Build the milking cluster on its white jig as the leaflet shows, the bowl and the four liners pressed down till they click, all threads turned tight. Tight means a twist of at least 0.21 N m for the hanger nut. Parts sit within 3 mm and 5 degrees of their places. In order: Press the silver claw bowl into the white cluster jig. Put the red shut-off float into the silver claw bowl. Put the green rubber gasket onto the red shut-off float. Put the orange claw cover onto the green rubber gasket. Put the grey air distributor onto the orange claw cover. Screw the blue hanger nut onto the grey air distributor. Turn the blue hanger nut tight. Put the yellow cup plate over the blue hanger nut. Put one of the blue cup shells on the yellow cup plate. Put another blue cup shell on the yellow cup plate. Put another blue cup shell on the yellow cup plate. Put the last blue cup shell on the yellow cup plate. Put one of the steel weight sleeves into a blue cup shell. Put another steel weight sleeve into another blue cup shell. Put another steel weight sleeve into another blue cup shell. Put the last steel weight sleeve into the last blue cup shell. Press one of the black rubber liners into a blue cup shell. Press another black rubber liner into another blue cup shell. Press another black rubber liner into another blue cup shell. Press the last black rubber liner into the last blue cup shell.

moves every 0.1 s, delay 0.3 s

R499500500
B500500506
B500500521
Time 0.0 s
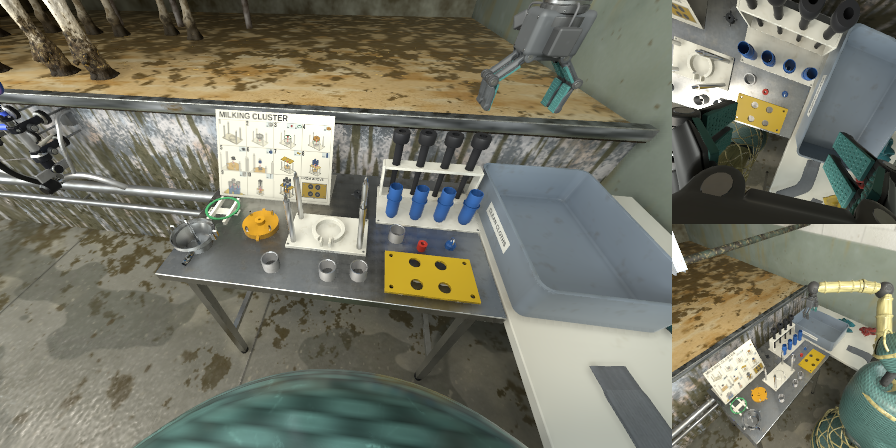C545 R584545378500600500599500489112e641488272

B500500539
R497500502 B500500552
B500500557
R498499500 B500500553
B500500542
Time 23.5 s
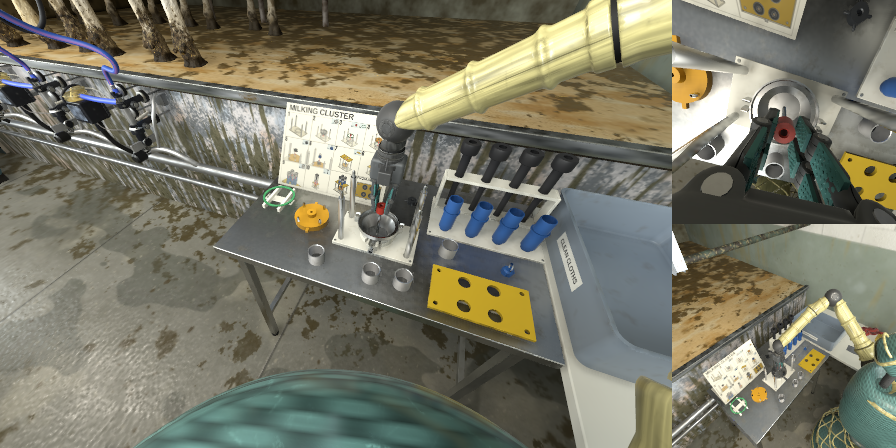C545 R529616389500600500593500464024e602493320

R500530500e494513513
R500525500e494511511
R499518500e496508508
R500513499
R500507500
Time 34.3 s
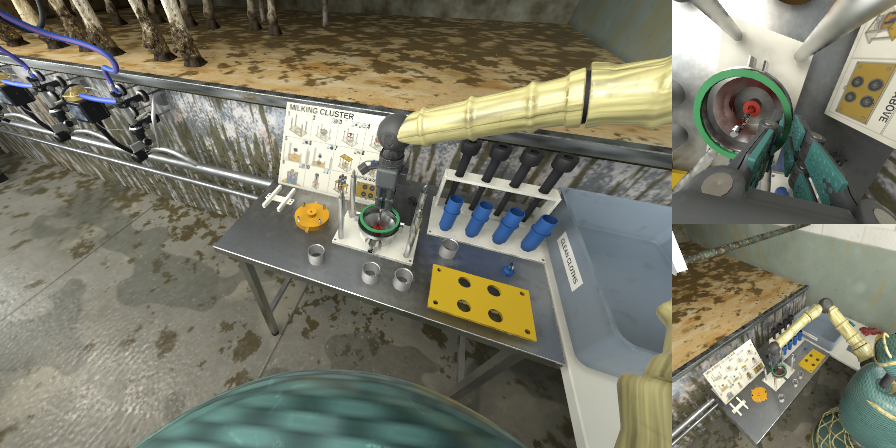C545 R534626400503600508537491593012e619520328

hold
hold
hold
R499500500500500500530
hold
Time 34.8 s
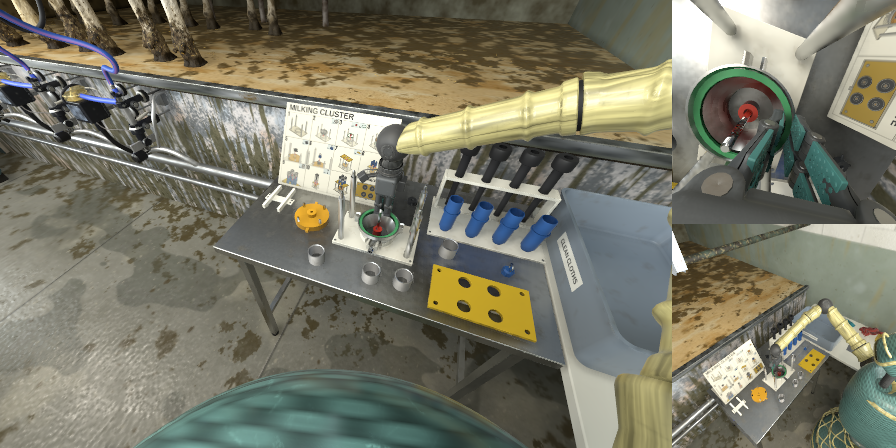C545 R534630400503600509537490593012e619522329

hold
hold
hold
hold
hold
R500500500
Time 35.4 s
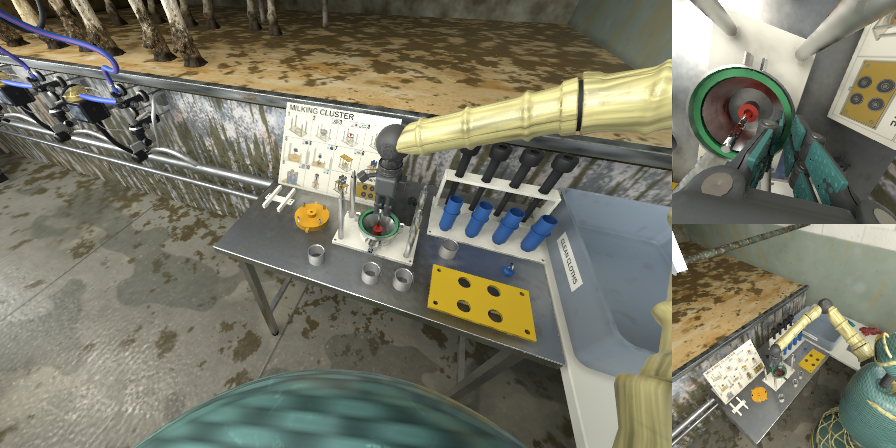C545 R534630400503600509537490593029e619522329

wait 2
R500489500
R500476500500501500500e502490493
R497461500500504500500e501484491
R494453500499506500500e498480490
R488448502499508501500e492477492
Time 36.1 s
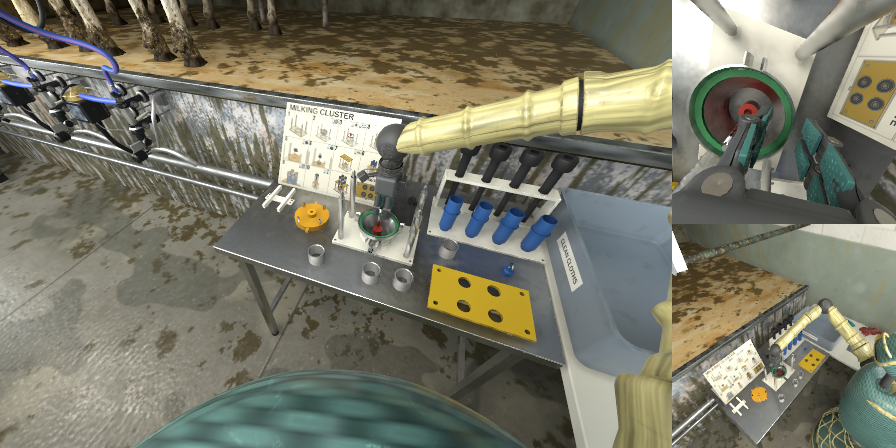C545 R534627400503600509537490593042e619519327

R480450503499509501500e486479496
R471455505499508501500e477480502
R462462506498508501500e470482508
R455472507498509501500e463486513
R450481508499509501500e458490516
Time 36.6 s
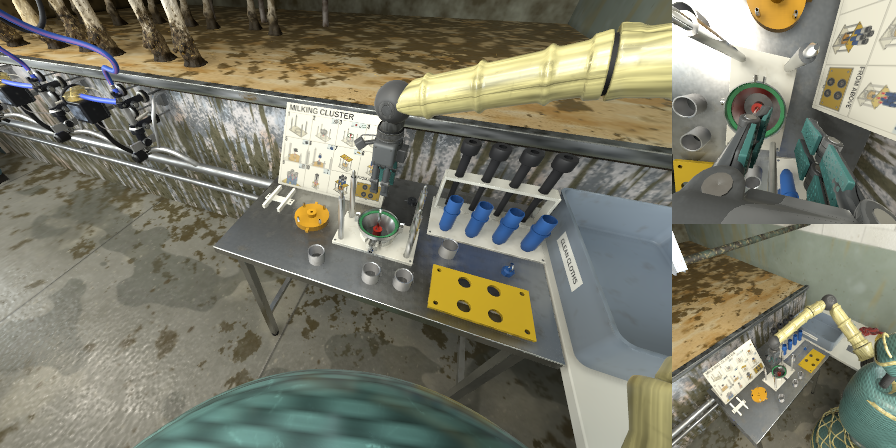C545 R527601401503600508549492587042e614508324

R447490509499508501500e455495518
R446498509499508501500e454498519
R448510508499508501500e455504520
R452521507499508501500e458510520
R460533506499509501500e463516519
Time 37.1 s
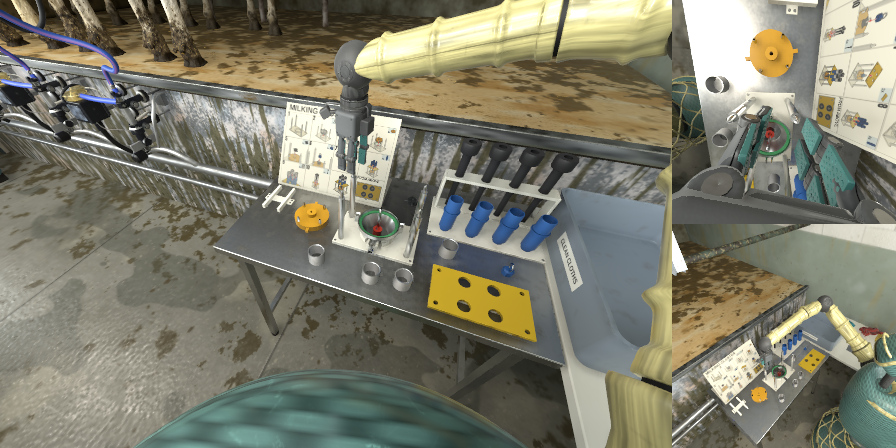C545 R502590406502600504561495579042e591503333

R468542505500509501500e470519518
R477549504500508501500e477522517
R484552502499508501500e482524516
R491553501499508501500e487525514
R495551501500508501500e491523512
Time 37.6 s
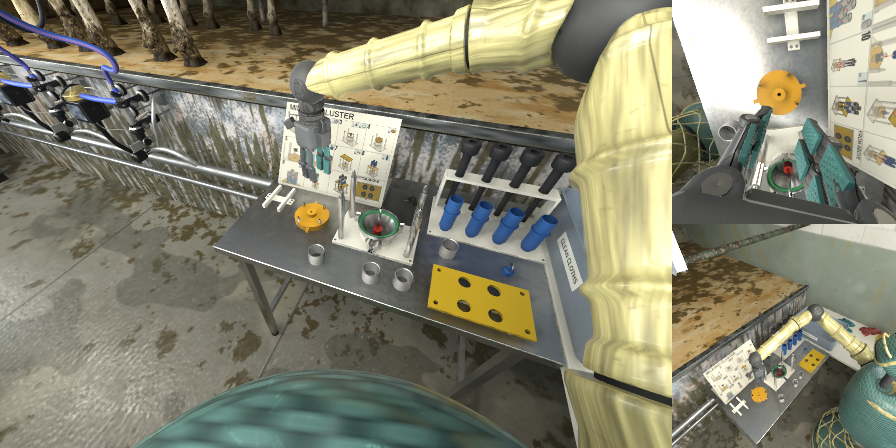C545 R480605409502600502573498568042e572512344

R498539500500506501500
R499525499500504501500
R500512499
R500505500
hold
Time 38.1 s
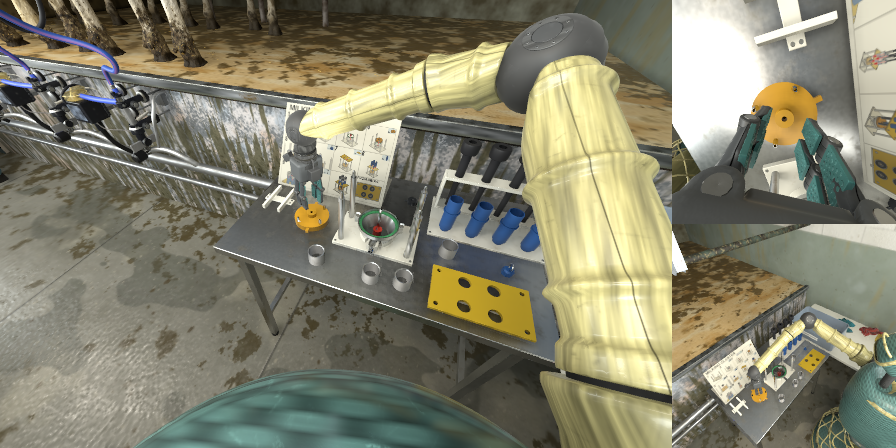C545 R476630410500600500582500558042e567523349

hold
hold
R501509500
R502518501
R501522501e498513505
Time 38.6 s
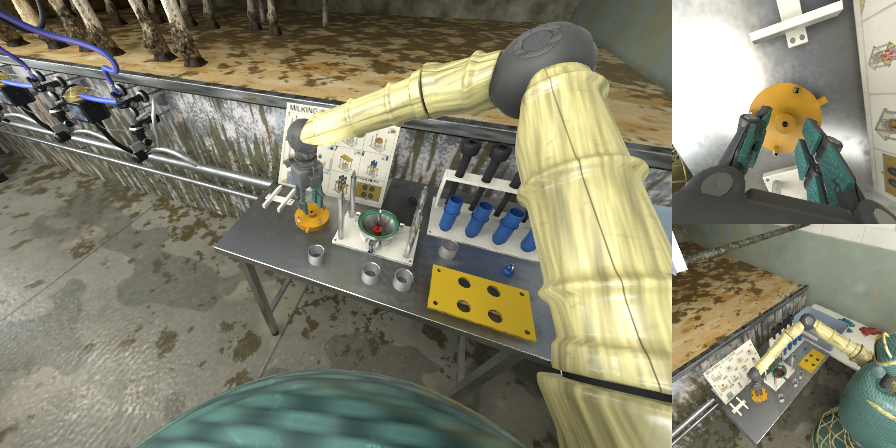C545 R476633410500600500582500557042e567523350

R500518501e499513505
R500511500
hold
hold
hold
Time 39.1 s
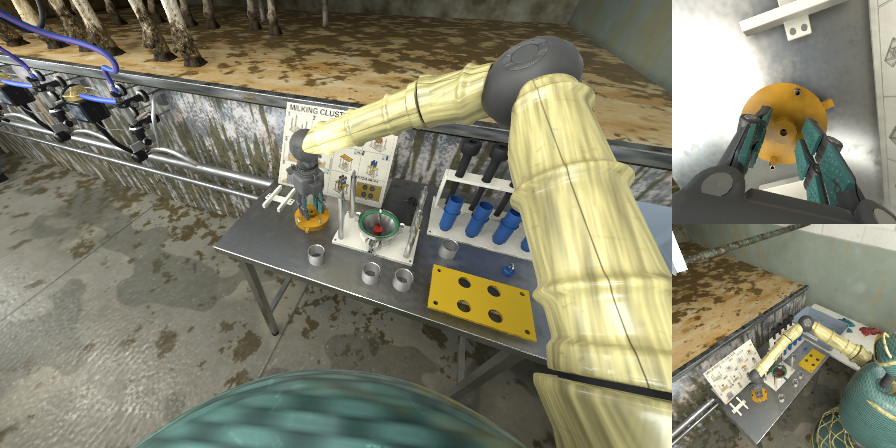C545 R476641410500600500582500557042e566528352

R500500500500500500476
hold
hold
hold
R500498499
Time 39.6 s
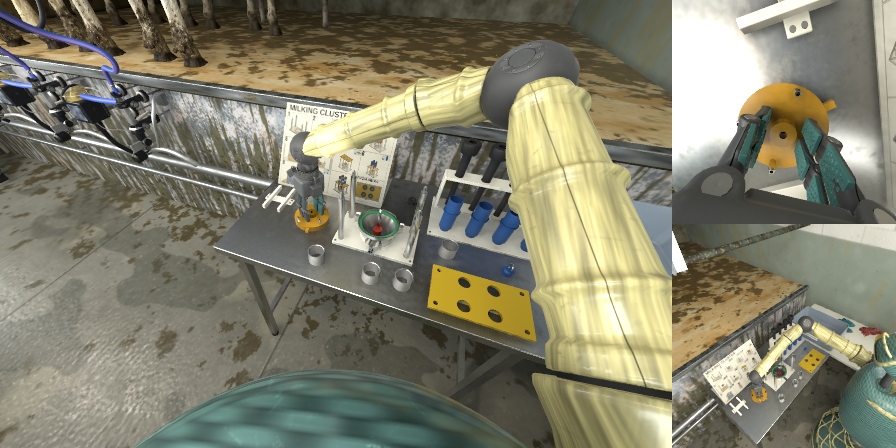C545 R476642410500600500582500557029e566528352

R500490499500502500500
R499479500500505500500
R500468500500510500500
R501461499500515500500e502476490
R502457499500518500500e503475489
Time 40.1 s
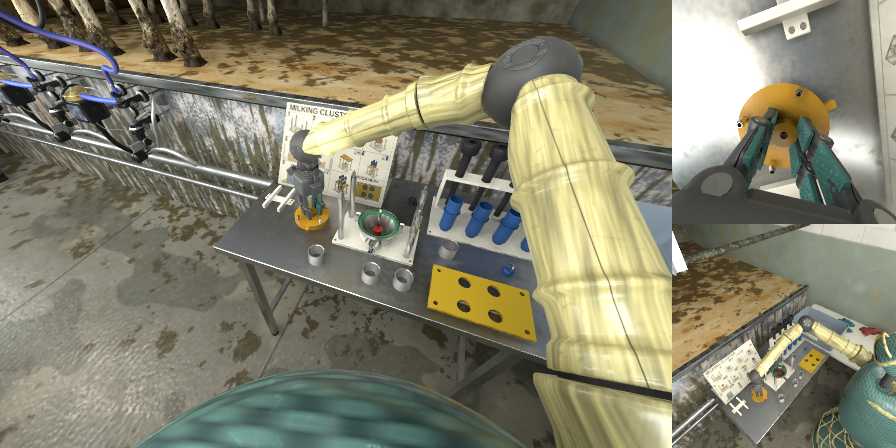C545 R476638410500600500584500554027e566526351

R503457499500518500500e502474488
R504457499500518500500e502473486
R505457498499519500500e503474485
R507458497499519500500e504474485
R509459496500519500500e505474484
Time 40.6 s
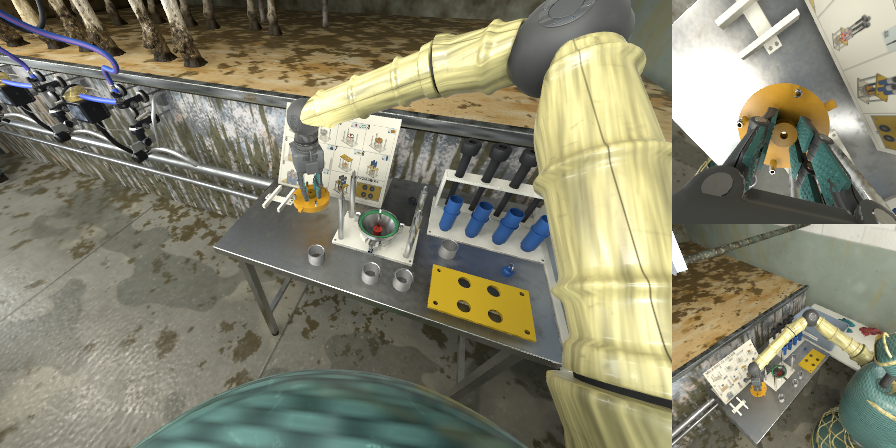C545 R478616410500600501597500525027e568511344

R512460495500519499500e507474482
R516460494500519499500e510474481
R520462493500519500500
R524468490500518500500
R530475488499518500500
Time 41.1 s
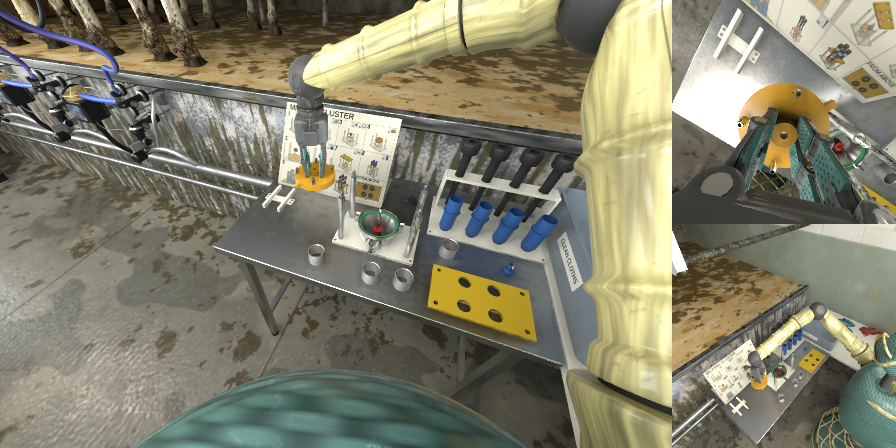C545 R483594408500600500599500490027e571497335

R534481486499519500500e524481477
R537490485500519500500e527485478
R539498485500518500500e526487478
R539504485499518500500e524488479
R538509485499519499500e522490481
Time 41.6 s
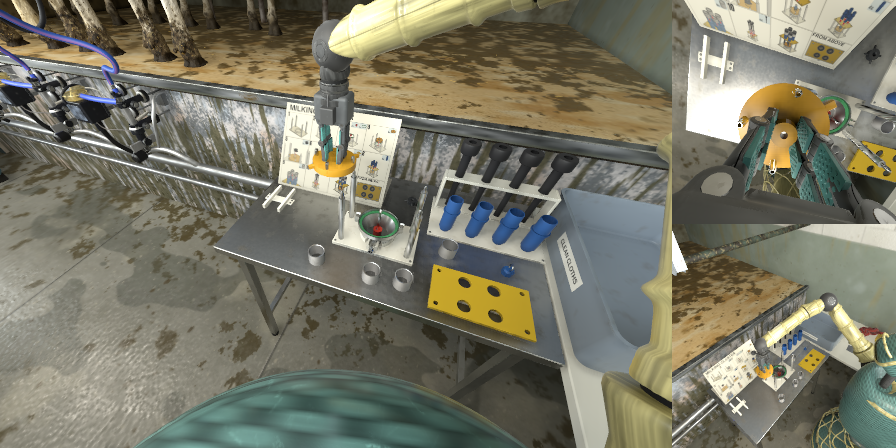C545 R500582401500600500590500456027e583485322

R537514485500519499500e519492483
R535518486500519500500e517493485
R531523487500518500500e513496489
R525529489500518499500e506498495
R518534493500518499500
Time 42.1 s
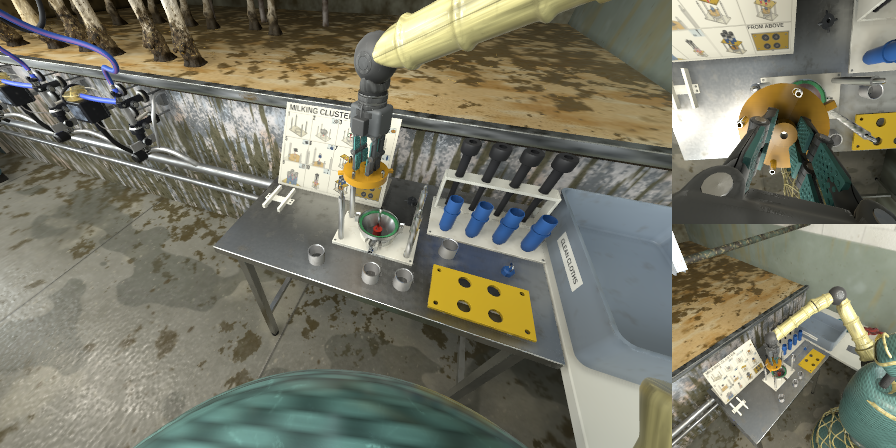C545 R520588393500600500569500428027e594480312

R512534495500517500500
R507528497500513500500
R503518499500509500500e494503506
R500509499500505500500e497503504
hold
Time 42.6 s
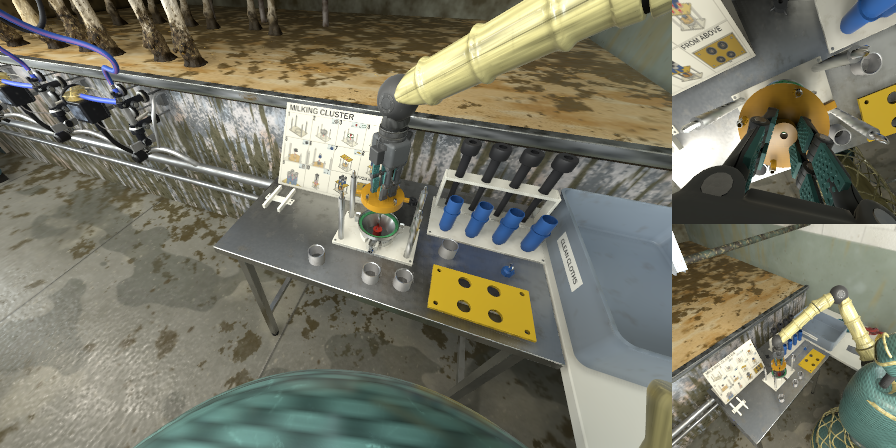C545 R529605389500600500544500410027e594480312

R499500500
hold
R500500500
hold
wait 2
R499504499
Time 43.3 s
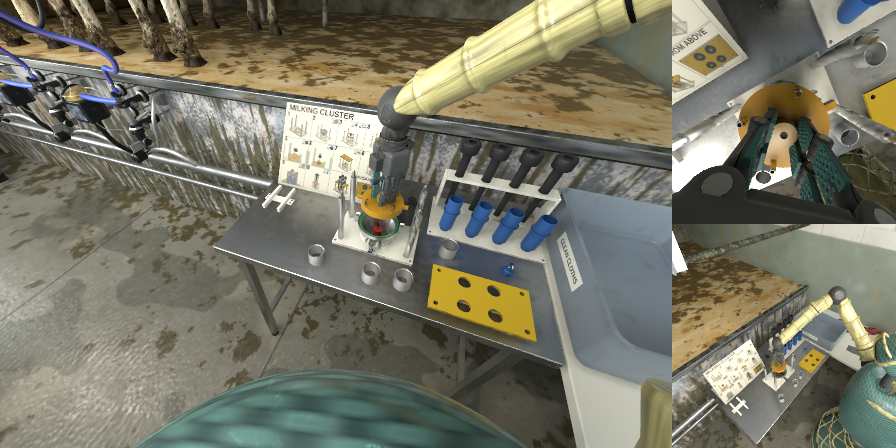C545 R529607389500600500540500408027e593481313

R500509499
R500510499
R500509500
R499512500
R499516500e499507508
R500520500e498509510
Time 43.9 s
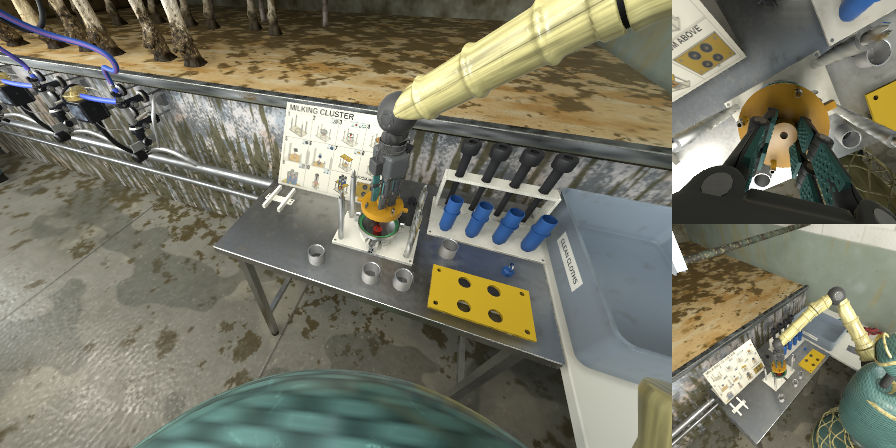C545 R529611389500600500540500408027e592482315

R500521500e497509510
R499519499
R499514499
R500511500
R501510500
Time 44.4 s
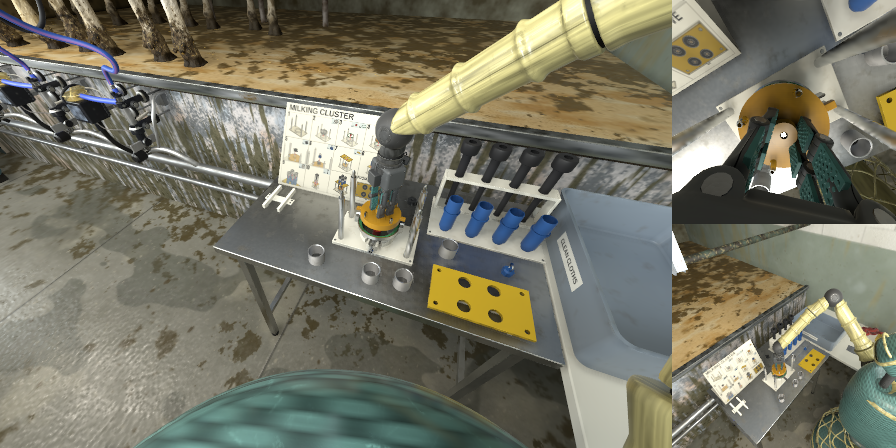C545 R529621389500600500540500408027e590486320

R500506500
hold
hold
hold
R500500500500500500515
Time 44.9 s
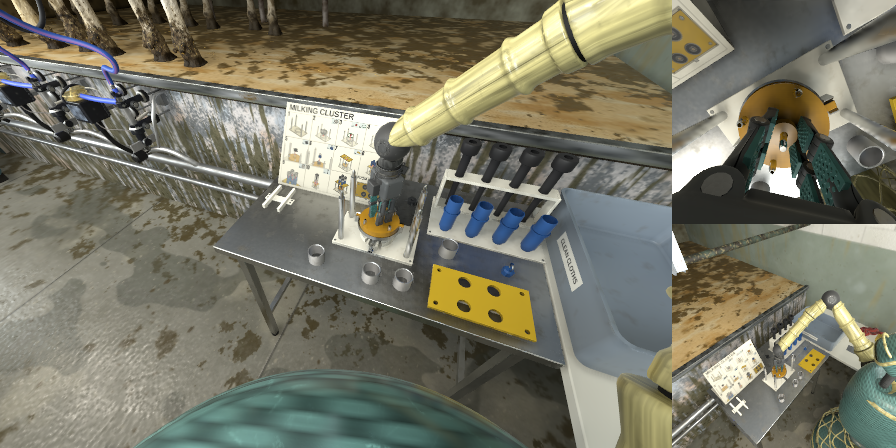C545 R529626389500600500540500408027e589488322

hold
hold
hold
hold
hold
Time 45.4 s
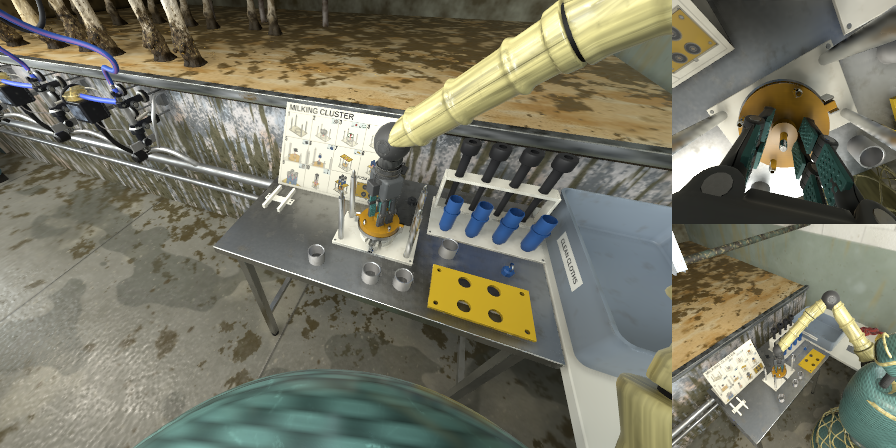C545 R529626389500600500540500408042e589488322

R500489500
R500477500e508492490
R500463500500496500500e513489484
R503457503500492500500e516490482
R511463513500488500500e521499488
R520478523499484500500e524511499
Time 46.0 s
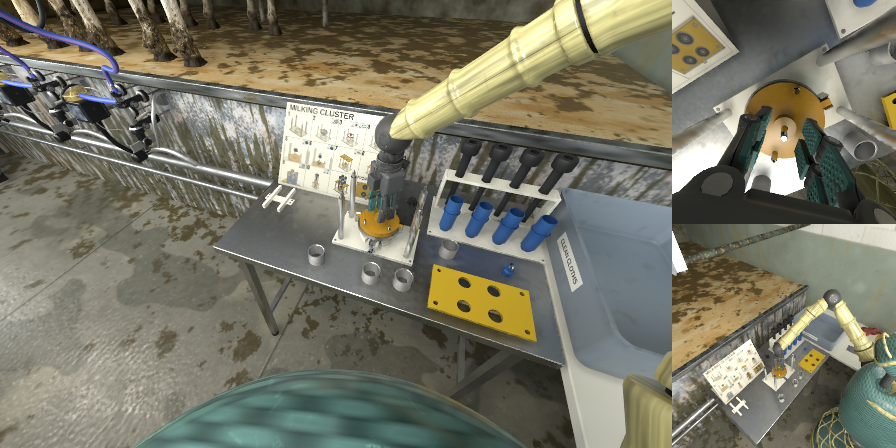C545 R529617389500600500542500409042e592485318

R526500531499482500500e523523510
R529518534500481500500e520530517
R529526534500481500500e518533519
R529525533500482500500e516533518
R529525534501482500500e514533517
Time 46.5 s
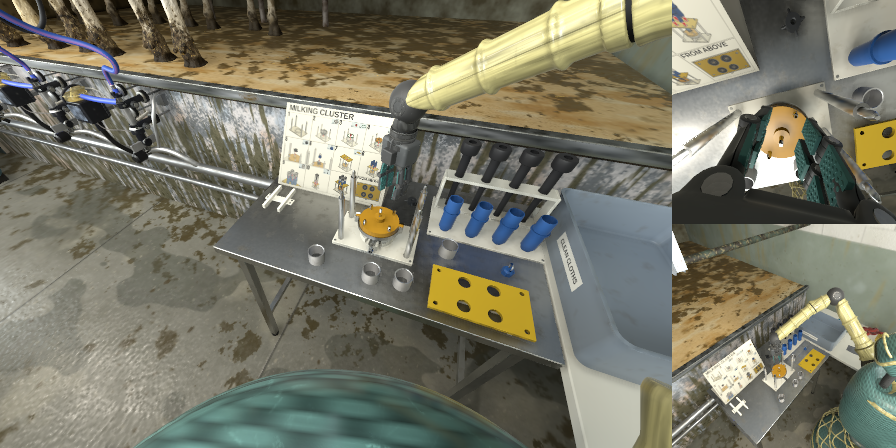C545 R540610401500600500566500425042e603492318

R529526534501481499500e512534517
R529526533501481499500e511534516
R529526533501482500500e510534515
R526528531501482500500e507533515
R523530526501483499500e504532515
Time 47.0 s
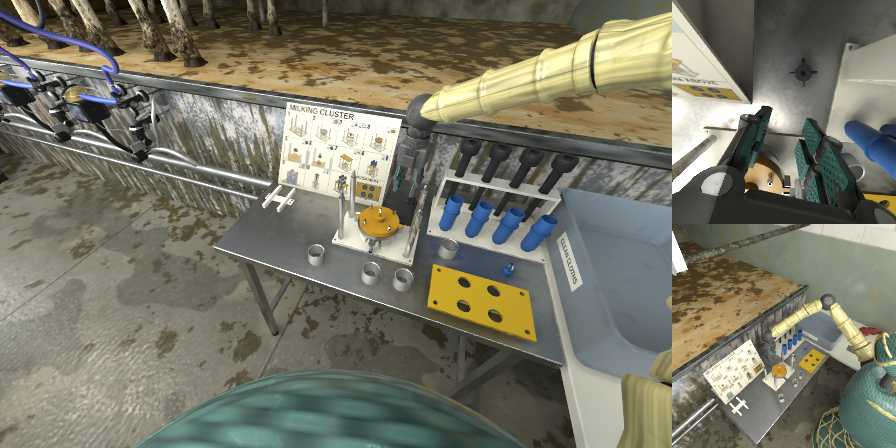C545 R556623419500600499588500452042e611510327

R514527517501487499500
R506520508501492500500
R501511502501495500500
R500504500
hold
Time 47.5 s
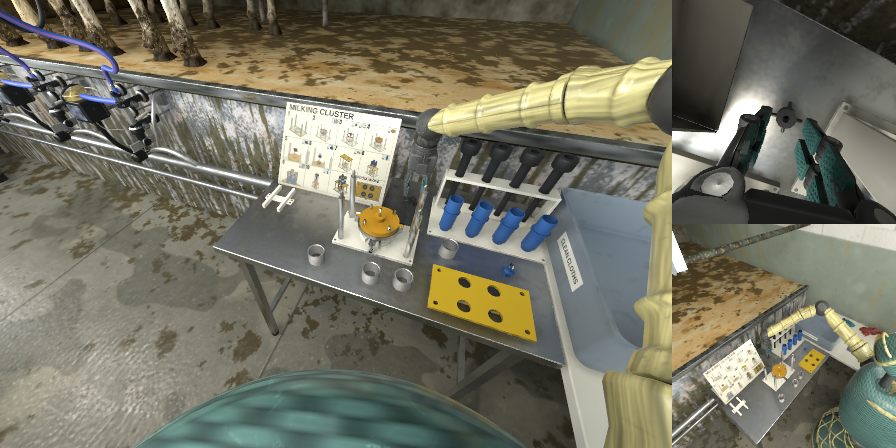C545 R566636430500600500597500476042e613524333

R500500500
hold
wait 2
R500508500
R501516501
R501520501
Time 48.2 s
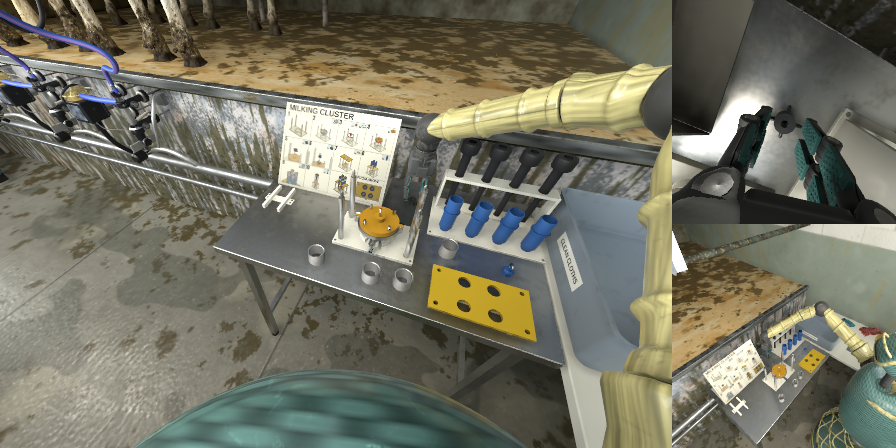C545 R566638430500600500598500478042e613525334

R500518500e500511505
R499510499
hold
hold
hold
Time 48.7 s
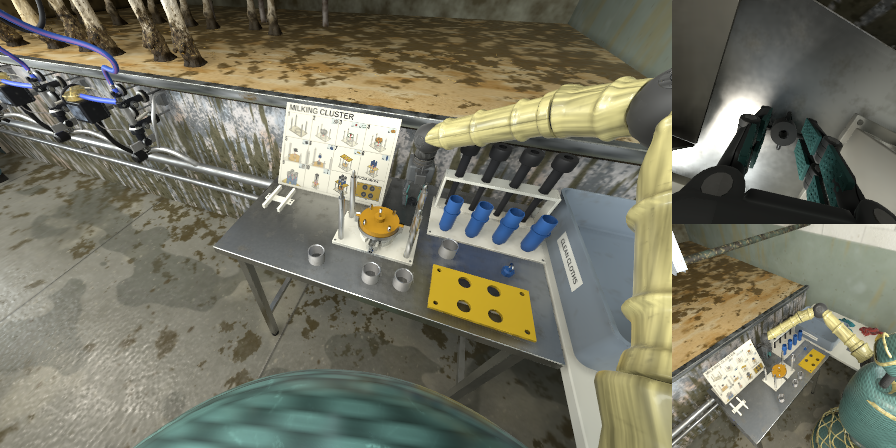C545 R567646430500600500598500478042e613530336

R500500500500500500478
hold
hold
hold
R499498500
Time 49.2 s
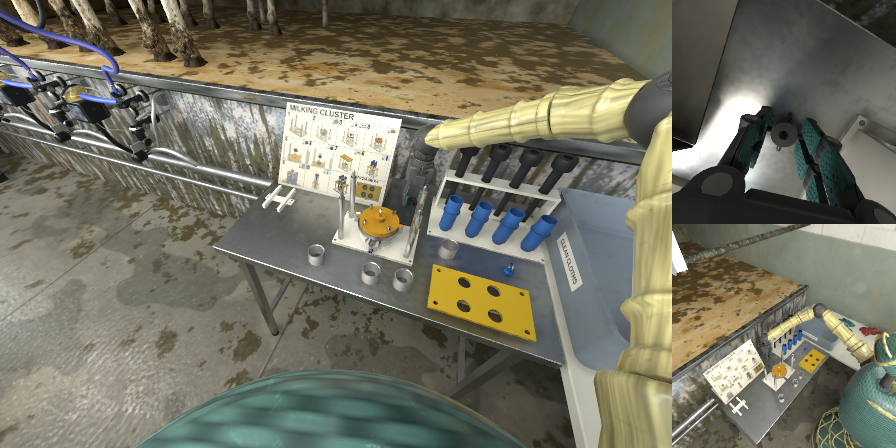C545 R567646430500600500598500478027e613530336

R499489500
R499478499500500500490
R496464495500502500500e503481490
R492455491500503500500e503475487
R486454484499503500500e500470485
R479458476499503500500e499469484
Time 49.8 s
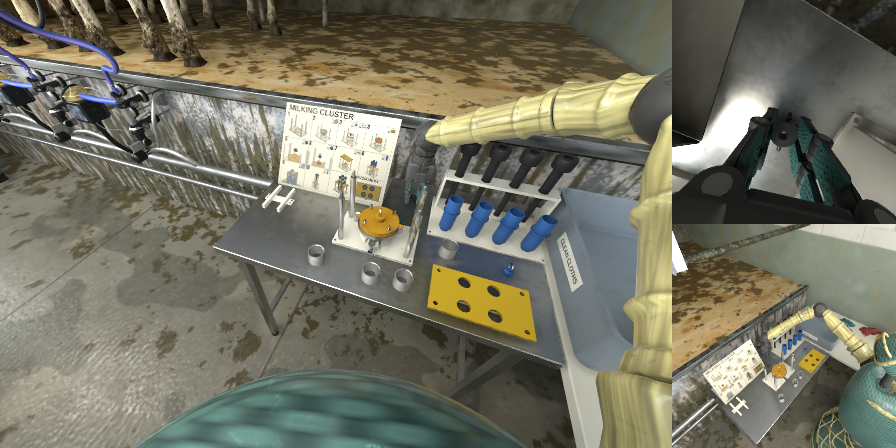C545 R566640430500600500598500478027e614525333

R473465470500503500500e498470484
R470471466499503500500e497471484
R468478464499503500500e495474486
R467483463499504500500e493476487
R465487461499504500500e492477488
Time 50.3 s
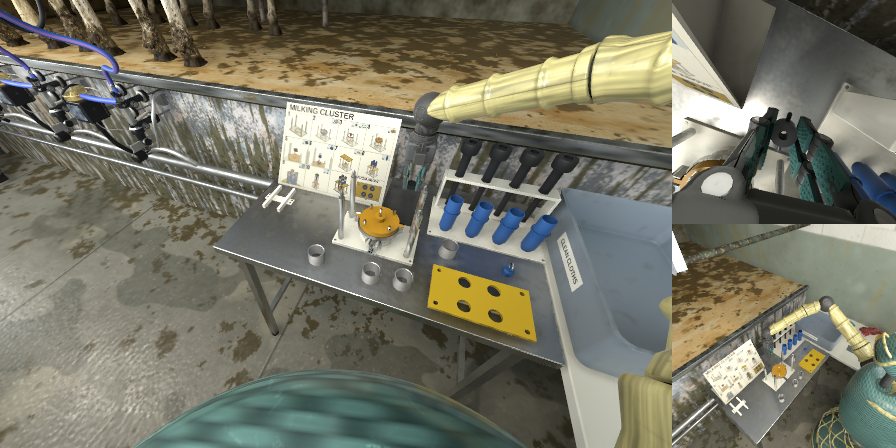C545 R556618419500600501596500472027e613508325

R465488460499503500500e490478489
R466492461499503500500e489480491
R468497464499503501500
R477504474500502501500
R486508485
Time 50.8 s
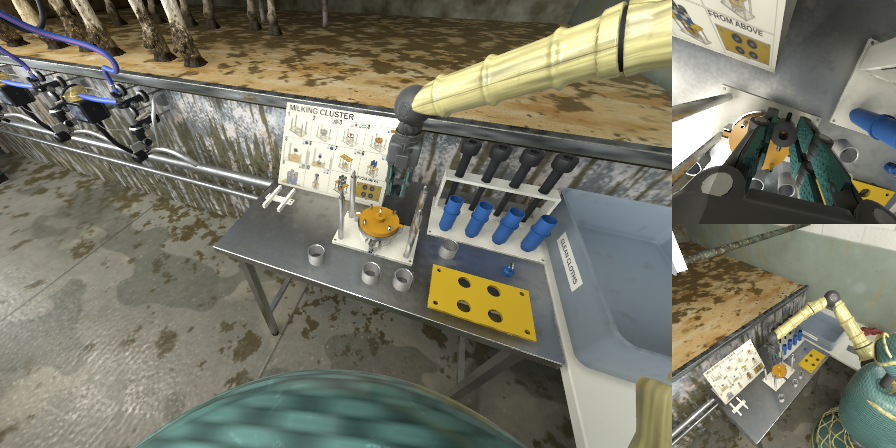C545 R538610399501600500594499466027e608495318

R493507494499501500500
R497504498
hold
R500500499
hold
